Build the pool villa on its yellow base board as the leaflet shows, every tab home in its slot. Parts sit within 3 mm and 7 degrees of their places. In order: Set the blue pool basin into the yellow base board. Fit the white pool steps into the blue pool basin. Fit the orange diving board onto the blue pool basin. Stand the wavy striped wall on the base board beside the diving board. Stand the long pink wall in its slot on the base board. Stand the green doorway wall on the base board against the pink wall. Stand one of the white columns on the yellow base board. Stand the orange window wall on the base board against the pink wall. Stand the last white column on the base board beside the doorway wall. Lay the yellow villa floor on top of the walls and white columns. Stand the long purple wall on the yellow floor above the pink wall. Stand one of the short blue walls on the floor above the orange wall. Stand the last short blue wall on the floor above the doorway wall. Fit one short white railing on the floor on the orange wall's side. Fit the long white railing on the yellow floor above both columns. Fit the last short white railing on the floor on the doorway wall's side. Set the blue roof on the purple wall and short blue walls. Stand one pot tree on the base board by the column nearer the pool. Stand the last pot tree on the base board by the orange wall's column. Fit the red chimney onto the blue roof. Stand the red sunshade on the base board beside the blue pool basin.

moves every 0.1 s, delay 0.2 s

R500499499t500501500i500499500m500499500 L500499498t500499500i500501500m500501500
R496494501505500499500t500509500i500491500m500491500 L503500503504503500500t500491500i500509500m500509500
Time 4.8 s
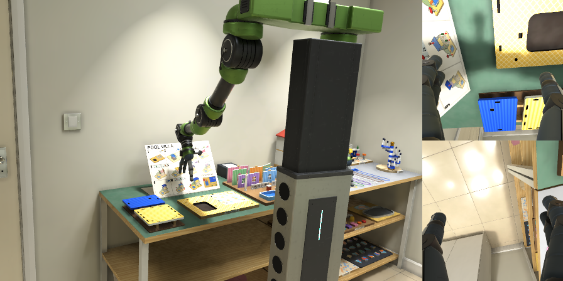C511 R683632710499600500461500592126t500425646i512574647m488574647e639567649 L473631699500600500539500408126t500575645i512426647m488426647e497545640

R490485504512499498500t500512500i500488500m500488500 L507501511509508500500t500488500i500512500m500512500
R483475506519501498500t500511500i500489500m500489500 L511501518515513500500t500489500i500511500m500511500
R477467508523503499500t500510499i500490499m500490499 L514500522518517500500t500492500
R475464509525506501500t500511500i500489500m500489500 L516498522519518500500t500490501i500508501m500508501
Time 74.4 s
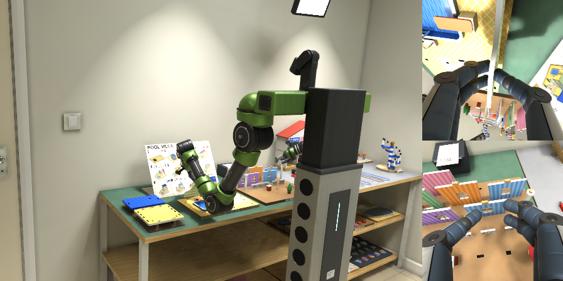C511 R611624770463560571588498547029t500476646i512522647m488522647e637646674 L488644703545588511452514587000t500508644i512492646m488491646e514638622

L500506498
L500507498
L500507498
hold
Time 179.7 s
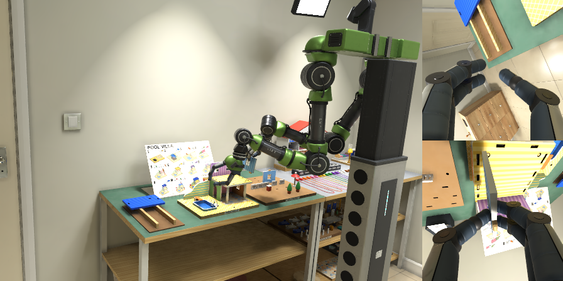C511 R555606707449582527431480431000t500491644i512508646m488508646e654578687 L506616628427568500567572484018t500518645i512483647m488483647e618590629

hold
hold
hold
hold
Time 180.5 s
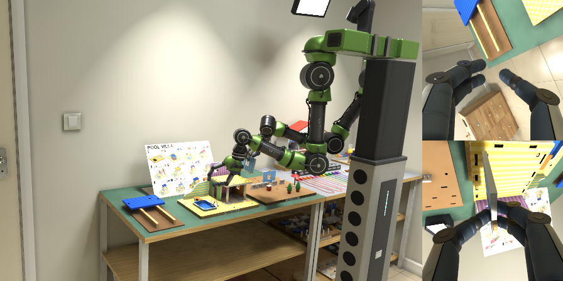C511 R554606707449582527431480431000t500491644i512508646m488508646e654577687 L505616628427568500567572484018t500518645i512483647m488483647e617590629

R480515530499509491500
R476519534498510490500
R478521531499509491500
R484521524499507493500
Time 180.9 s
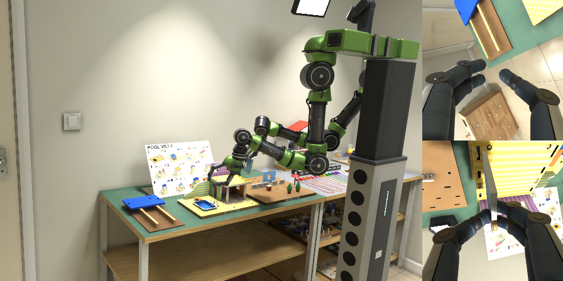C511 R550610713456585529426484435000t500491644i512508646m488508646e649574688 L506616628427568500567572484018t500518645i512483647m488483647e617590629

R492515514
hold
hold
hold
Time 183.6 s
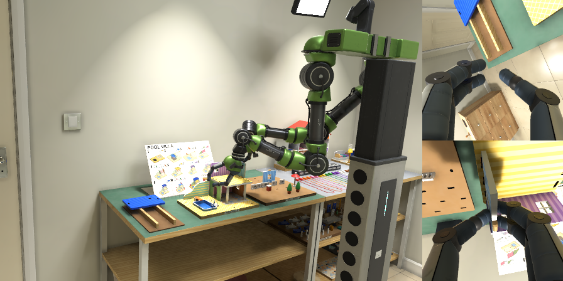C511 R544618722465588531420488442000t500491644i512508646m488508646e637565692 L505616628427568500567572484018t500518645i512483647m488483647e617590629

hold
hold
R502498500t500520490i500480489m500481490
hold
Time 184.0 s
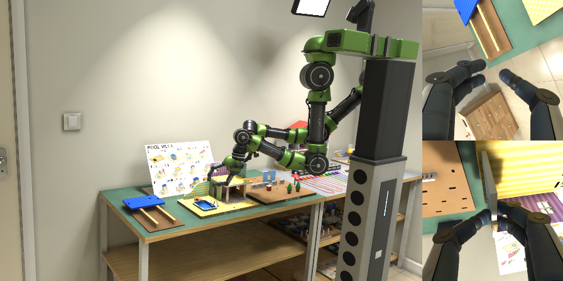C511 R545618722465589531420488442000t500491644i512508646m488508646e637565692 L505616628427568500567572484018t500518645i512483647m488483647e618590629

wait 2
R500499500
R500500500
R500502500
R501505499
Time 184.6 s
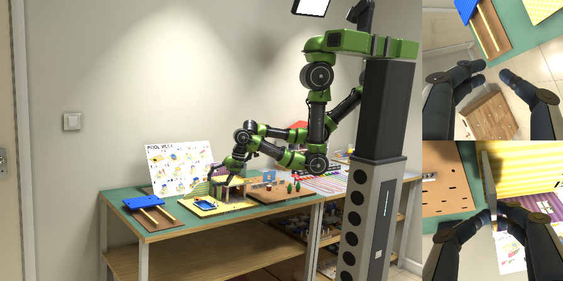C511 R545618722465588531420488442000t500491644i512508646m488508646e638565692 L505616628427568500567572484018t500518645i512483647m488483647e618590629

R501506499
R501507499
R501508499
hold
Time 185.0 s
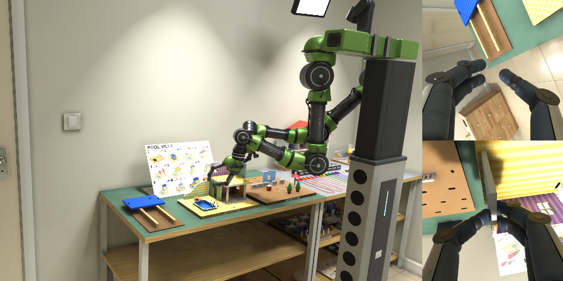C511 R545619722465588531420488442000t500491644i512508646m488508646e637565692 L505616628427568500567572484018t500518645i512483647m488483647e618590629

R501506500
R501504500
R501504500500500500500
R501499500
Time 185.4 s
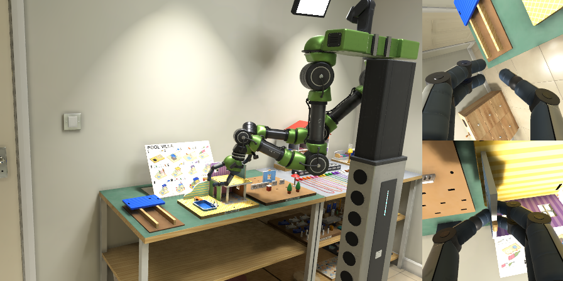C511 R545620722465588531419488442000t500491644i512508646m488508646e637565692 L506616628427568500567572484018t500518645i512483647m488483647e617590629

hold
hold
hold
hold
hold
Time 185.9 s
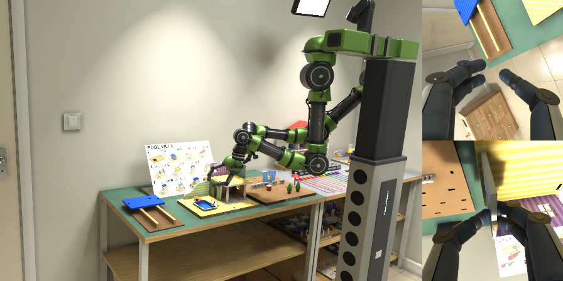C511 R545620722465588531419488442000t500491644i512508646m488508646e637565692 L505616628427568500567572484018t500518645i512483647m488483647e617590629

R502500500 L509500509500508499500
Rt500516493i500485493m500486494 L517501518500516497500
Rt500505498i500495498m500495498 L523502527500522496500
Rt500499500i500501500m500501500 L526501530500525496500
R502500500t500498500i500502500m500502500 L526502531500526496500
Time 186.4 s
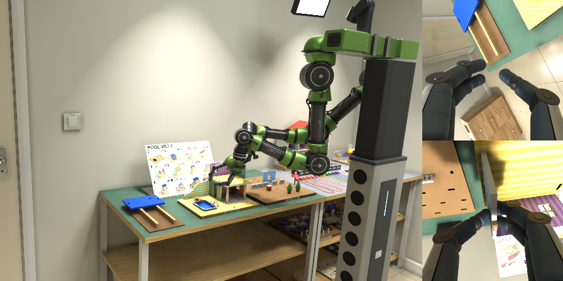C511 R545620722465588531419488442000t500491645i512508646m488508646e637565692 L508617631428569506567571478018t500518645i512483647m488483647e619590629

R502500500t500497500i500503500m500503500 L526502532499527496500
Rt500496500i500504500m500504500 L526502532499527495500
Rt500494500i500506500m500505500 L527502532498527495500
L527502531498527495500
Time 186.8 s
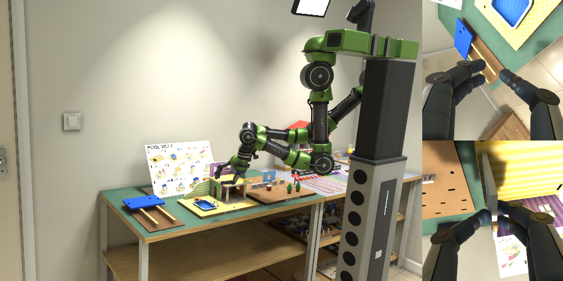C511 R545620722465588531419488442006t500488645i512511646m488511646e637565692 L516617640435572524561568460018t500518645i512483647m488483647e624589629

R502497500m500503500 L526502531498527496500
R502486500 L526503531498527496500
R502471500500499501500 L526503532498527496500
R502454500501496504500 L526502532498526496500
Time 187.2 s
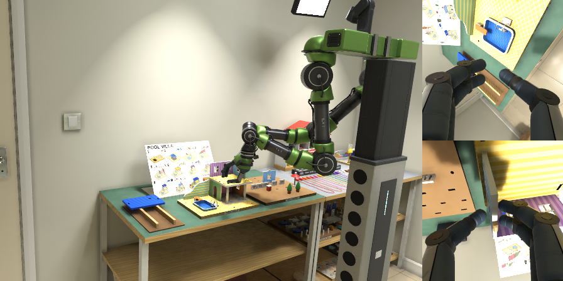C511 R545620722465588531419488442016t500483645i512516646m488516646e637565692 L524618650448576539551564442018t500518645i512483647m488483647e626589627

R505443501501491506500 L526502533497526497500
R514439504502486507500 L526502533497527498500
R525442508503483506500 L526502532497527498500
R540455514503483502500 L526502532497527499500
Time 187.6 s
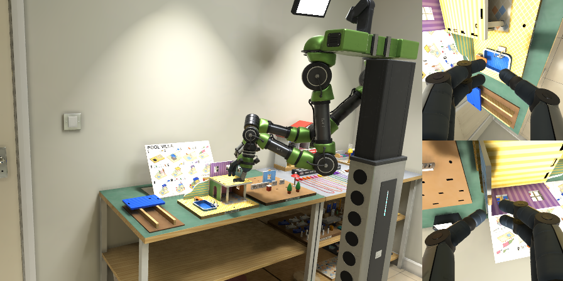C511 R545607722460587529423486438017t500483645i512517646m488516646e639567692 L532619660463579549535561429018t500518645i512483647m488483647e627588625

R553471519503484499500 L526502532496527499500
R563489523502486495500 L526502533496527500500
R568502524501487492500 L526502533496527500500
R571509525500489490500 L526502533496527500500
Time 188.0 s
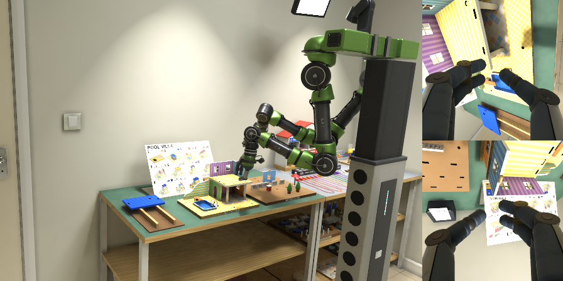C511 R556594726453585524436485425017t500483645i512517646m488516646e650575693 L541620670479581554514557419018t500518645i512483647m488483647e627588623

R571513525499490489500 L526503533496527500500
R571514525499491488500 L525503533496527501500
R571515526498492487500 L525503533496526501500
R571515526497492486500 L525502533496526501500
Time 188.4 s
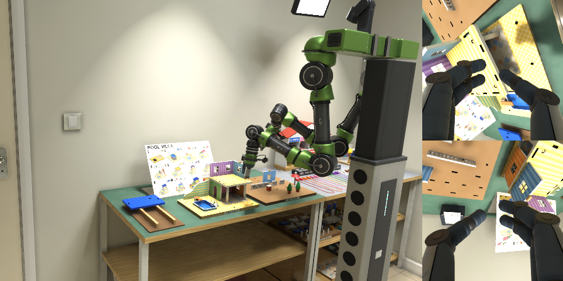C511 R577596732459589518444491417017t500483645i512517646m488516646e665583696 L549621680494584554490553416018t500518645i512483647m488483647e625588620

R571516526495493485500 L524502534496526501500
R571516525494493485500 L523502535496527501500
R571515525493493485500 L522502536496527501500
R570515525495491487500 L521502537495527501500
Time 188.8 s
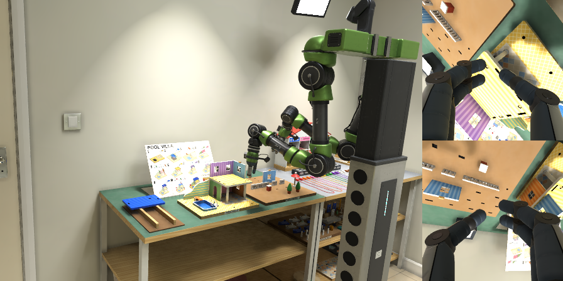C511 R599601739470595511451495413017t500483645i512517646m488516646e679587697 L557622690508586550467549420018t500518645i512483647m488483647e620589620

R571515525497489489500 L520502537495526502500
R571515525498487490500 L520502538495526501500
R571515524499487491500 L519502539495526501500
R571515524500487492500 L518502540494526501500
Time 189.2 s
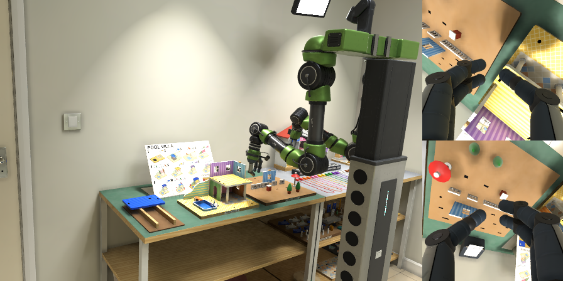C511 R621606746482598503459495409017t500483645i512517646m488516646e691589695 L563623700519589541445545430018t500518645i512483647m488483647e614590624

R571516524500487492500 L516502541494526501500
R571516524501486492500 L515502541494526502500
R570516523501486492500 L515502541495527502500
R565514522502487492500 L514502540496527503500
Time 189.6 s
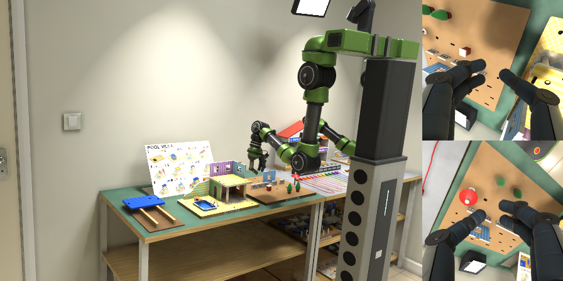C511 R643611753490600499472497404017t500483645i512517646m488516646e704590689 L569624712528592529427540445018t500518645i512483647m488483647e608590632

R558512519502489493500 L514503540497527503500
R541508513502492495500 L514503540498526504500
L514503540498526504500
R510502502 L514502540499526504500
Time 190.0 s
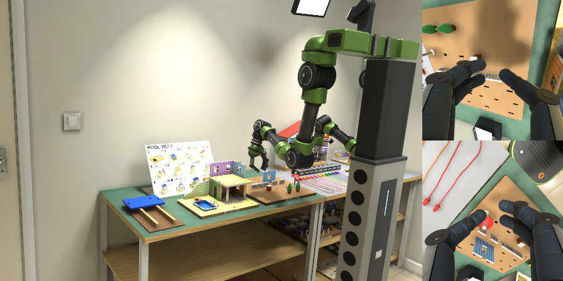C511 R662615759498600499485499401017t500482645i512517646m488516646e711589679 L574625724532593516413535466018t500518645i512483647m488483647e604589643

L514502540499527504500
L515502539500527504500
L515502539500527505500
L515502539500526505500
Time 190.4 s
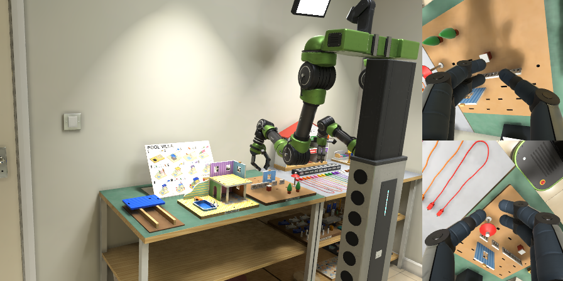C511 R666616760500600500488500401017t500482645i512517646m488516646e712588676 L579626736531595506405531491018t500518645i512483647m488483647e602587653

L515502539500526505500
L514502539500526505500
L514502539501526505500
L514502539501526505500
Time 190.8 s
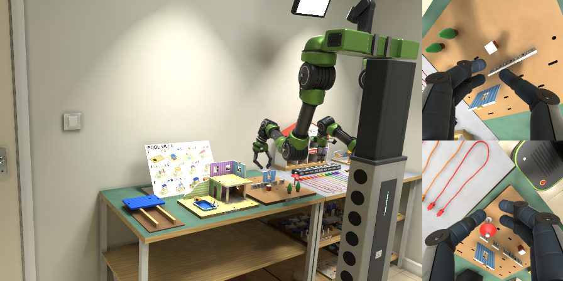C511 R666616760500600500488500401017t500482645i512517646m488516646e712588676 L583627748526596497405526517018t500518645i512483647m488483647e602584662

L515502539502526504500
L515503539502527504500
L515503539502527504500
L515504539503527504500
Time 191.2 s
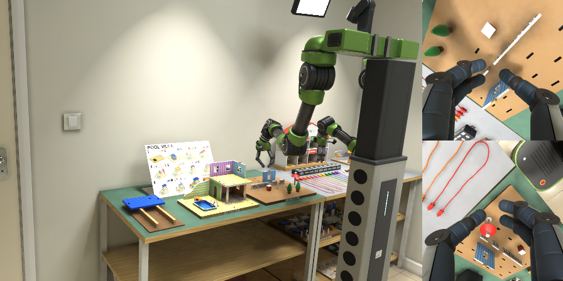C511 R666616760500600500488500401017t500482645i512517646m488516646e712588676 L588628760520598491412522543018t500518645i512483647m488483647e603580671

L514504538503526504500
L514506538504526504500
L513509536504525504500
L512517530503522503500
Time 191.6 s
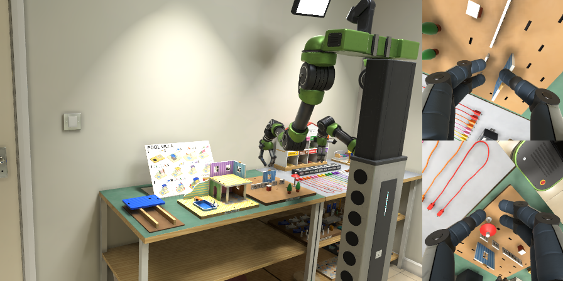C511 R666616760500600500487500401017t500482645i512517646m488516646e712588676 L593630772513598488427517566018t500518645i512483647m488483647e605576679

L510522524503517502500
L506520514502511502500
hold
hold
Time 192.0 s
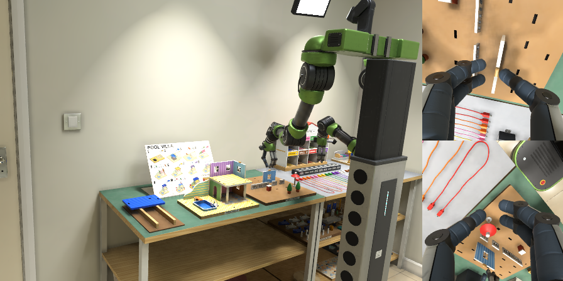C511 R667616760500600500487500401017t500482645i512517646m488516646e712588676 L596635781507599489444513582018t500518645i512483647m488483647e606571686

hold
hold
hold
L500499499
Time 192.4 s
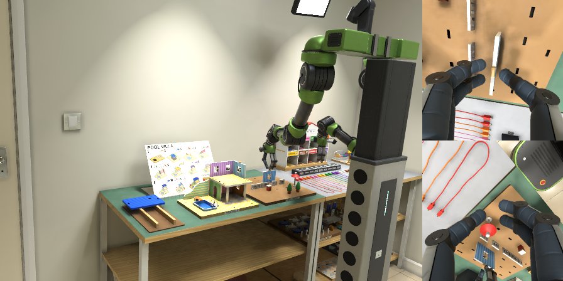C511 R667616760500600500487500401017t500482645i512517646m488516646e712588676 L597637782506599490446512583018t500518645i512483647m488483647e607570688

hold
R499499499 L499499499
hold
R499500498 L498499499
R499500498 L499499499
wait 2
R500499499
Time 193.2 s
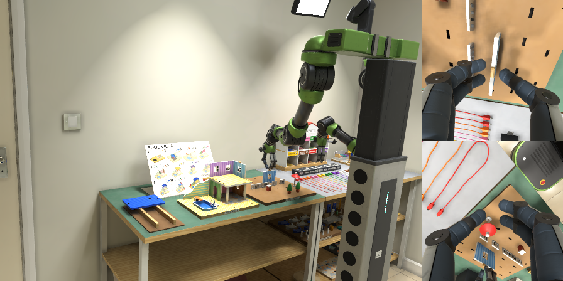C511 R666616760500600500488500401017t500482645i512517646m488516646e712588676 L596637783506599490446512583018t500518645i512483647m488483647e607570688

hold
L500503498
L500511498
L500518497
L500520498
L500518498500500499500t500496501i500506500m500505500
L500512499
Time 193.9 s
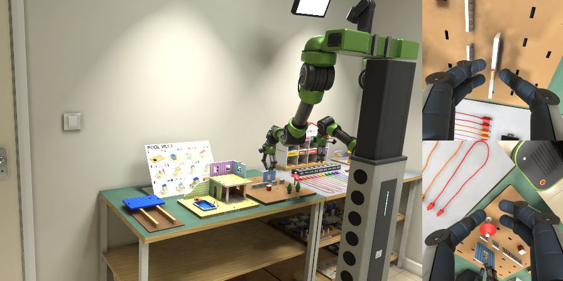C511 R666616760500600500487500401017t500482645i512517646m488516646e712588676 L596640782506599490446512583018t500518645i512483647m488483647e607570688

Lt500495500i500506500m500506500
Lt500494500i500506500m500506500
L500498499t500494500i500506500m500506500
L500495499t500494500i500506500m500506500
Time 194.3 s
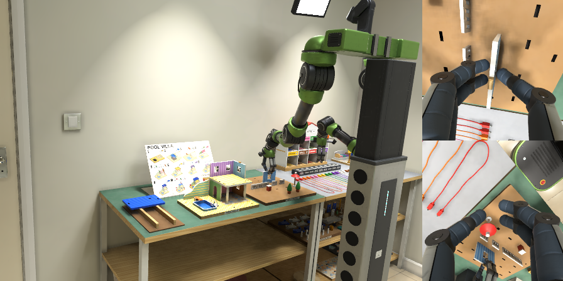C511 R666616760500600500487500401017t500482645i512517646m488516646e712588676 L597645782507599489446513583009t500514646i512488647m488487647e606569689

L500492499t500495498i500505498m500504498
L500490499t500486492i500512494m500511494
L500488498t500477486i500518490m500517490
L500487498t500475485i500520489m500519490
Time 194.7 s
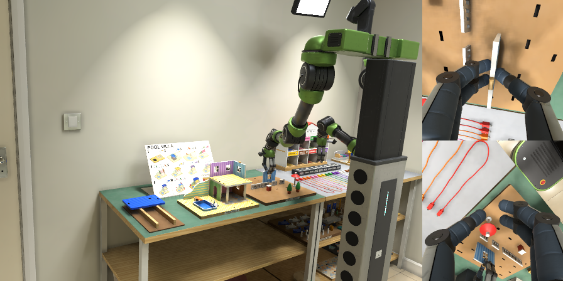C511 R666616760500600500487500401017t500482645i512517646m488516646e712588676 L597644782507599490446513583002t500511647i512491648m488491648e606569689

L500488498t500476486
hold
Lt500477487m500519491
hold
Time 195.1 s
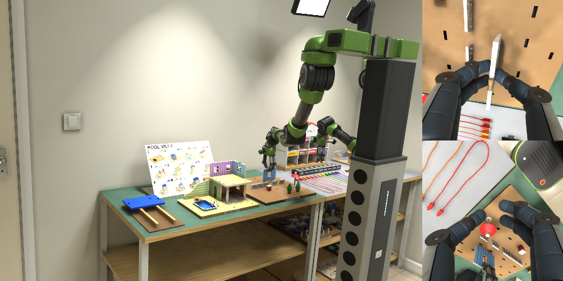C511 R666616760500600500487500401017t500482645i512517646m488516646e712588676 L597641782507599490446513583000t500509645i512492647m488492646e606570688

hold
L500482499
L499465499
L499445498501495500500
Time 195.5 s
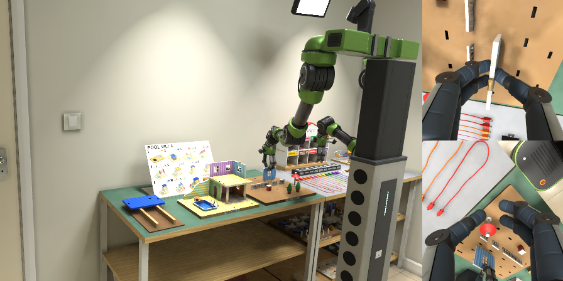C511 R666616760500600500487500401017t500482645i512517646m488516646e712588676 L597640782507599489446513583000t500509645i512492647m488492646e606570688

L498434496500490500500
L493429490500484500500
L486429483500481500500
L475437472500478500500
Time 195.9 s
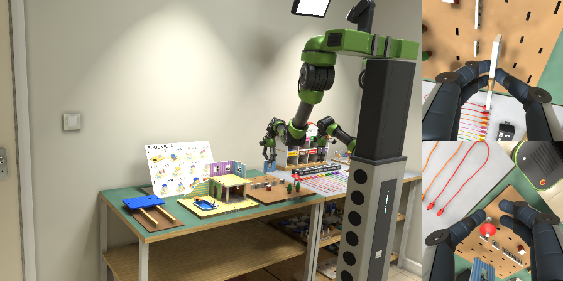C511 R666616760500600500487500401017t500482645i512517646m488516646e712588676 L596624782507599491442512580000t500509645i512492647m488492646e606571687

L466447462499477500500
L458460453499476500500
L453470447499476500500
L450477444499476500500
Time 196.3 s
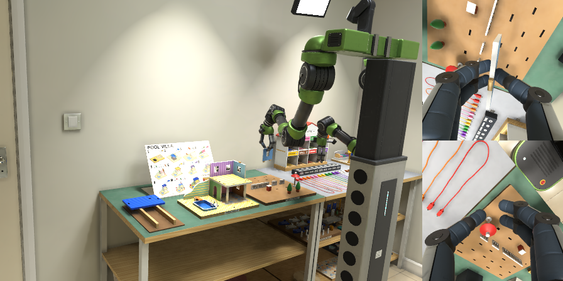C511 R666616760500600500488500401017t500482645i512517646m488516646e712588676 L589606775509599493426512566000t500509645i512492647m488492646e605572685

L449481442499476500500
L448482442499476500500
L448483442499477500500
L448483442499477500500
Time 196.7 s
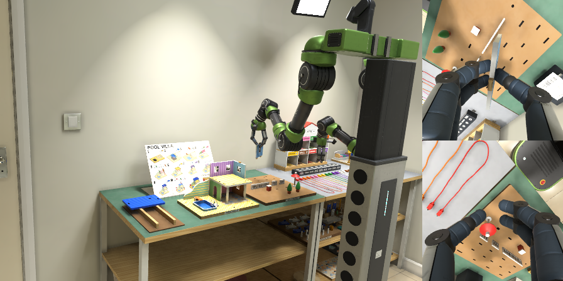C511 R666616760500600500487500401017t500482645i512517646m488516646e712588676 L573598759511599495412512545000t500509645i512492647m488492646e600576678

L448483442499477500500
L449483442499476500500
L449483443500476500500
L450483443500477501500
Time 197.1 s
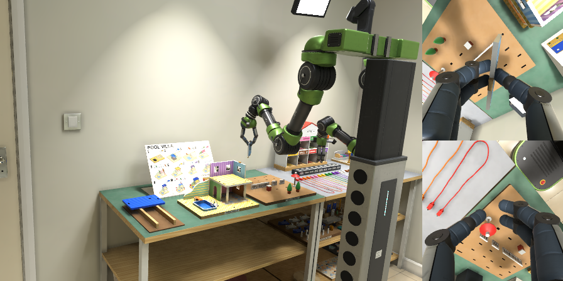C511 R666616760500600500487500401017t500482645i512517646m488516646e712588676 L557593743512599498403513522000t500509645i512492647m488492646e594579671

L450482443501478502500
L450482443502478504500
L450482443503479506500
L450484442503479506500
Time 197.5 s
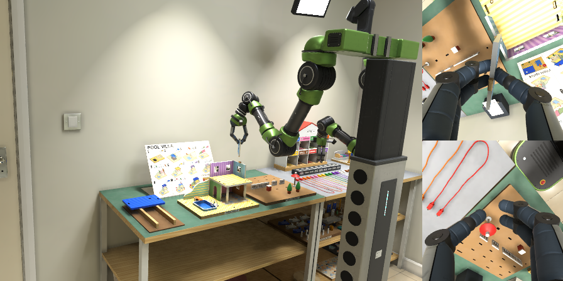C511 R666616760500600500487500401017t500482645i512517646m488516646e712588676 L541588727512599502401512498000t500509645i512492647m488492646e588580666

L451488443502479505500
L454500447500479502500
L459514453499478498500
L468531464498478495500
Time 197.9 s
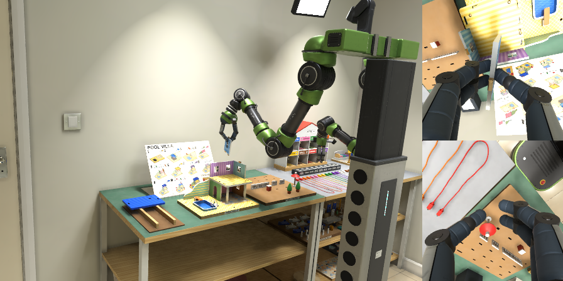C511 R666616760500600500487500401017t500482645i512517646m488516646e712588676 L524584710506600507403507477000t500509645i512492647m488492646e583581661

L478545475498477493500
L488558485498481494500
L494565492499485497500
L499564496499491499500
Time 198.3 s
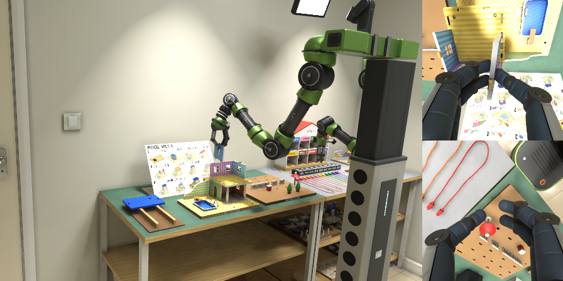C511 R666616760500600500487500401017t500482645i512517646m488516646e712588676 L514593700509599507412512455000t500509645i512492647m488492646e579581656

L501557498
L501539499
hold
L501508500
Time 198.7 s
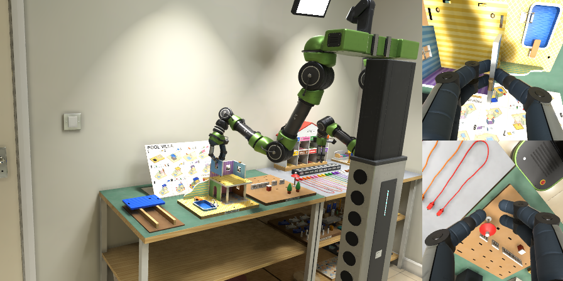C511 R666616760500600500487500401017t500482645i512517646m488516646e712588676 L513612699511599507417513446000t500509645i512492647m488492646e583583652

hold
hold
hold
hold
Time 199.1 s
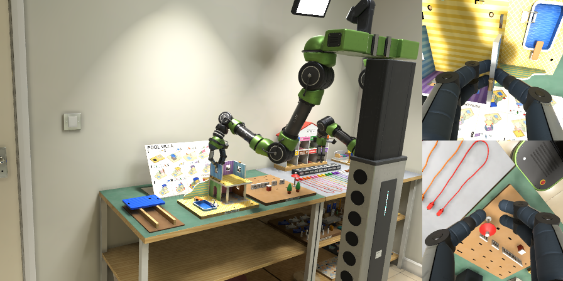C511 R666616760500600500487500401017t500482645i512517646m488516646e712588676 L513616699510599507417513446000t500509645i512492647m488492646e584584651

hold
hold
hold
L502499499
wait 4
L500500500
hold
L499501501501499500500t500478488i500521489m500520490
L499501502
L499501501
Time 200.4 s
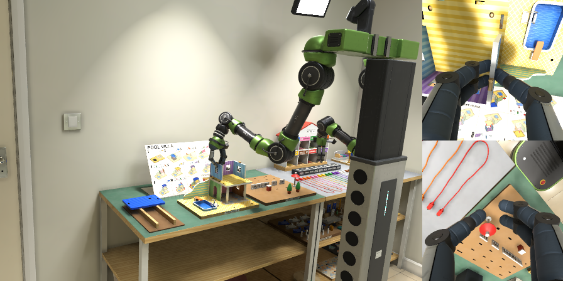C511 R666616760500600500487500401017t500482645i512517646m488516646e712588676 L513616699510599507417513446000t500509645i512492647m488492646e584584651

L500501501
L500501500
L501503500
L501505500
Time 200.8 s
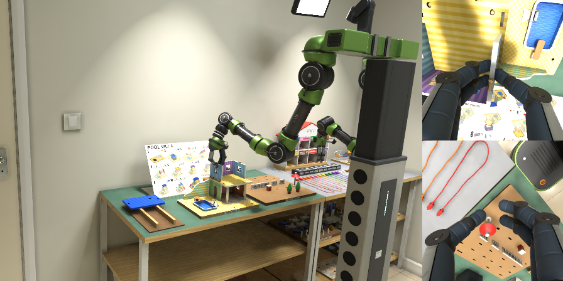C511 R666616760500600500487500401017t500482645i512517646m488516646e712588676 L513616700511599508418513445000t500509645i512492647m488492646e584584651

L501507500
L501507500
L502508500
L502507500
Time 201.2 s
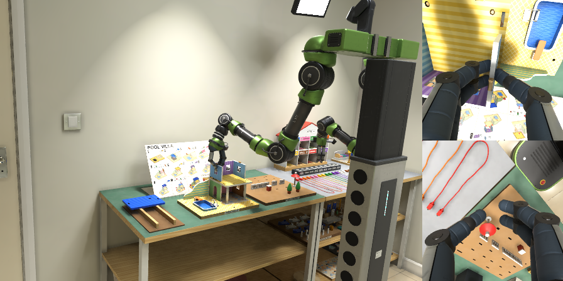C511 R666616760500600500487500401017t500482645i512517646m488516646e712588676 L513618700511599508418513445000t500509645i512492647m488492646e584584651

L501506500
hold
hold
L501499499
hold
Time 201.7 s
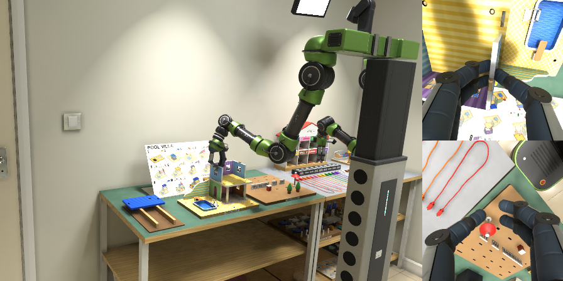C511 R666616760500600500488500401017t500482645i512517646m488516646e712588676 L513619700510599508417513445000t500509645i512492647m488492646e585584651

hold
hold
hold
hold
L501500499
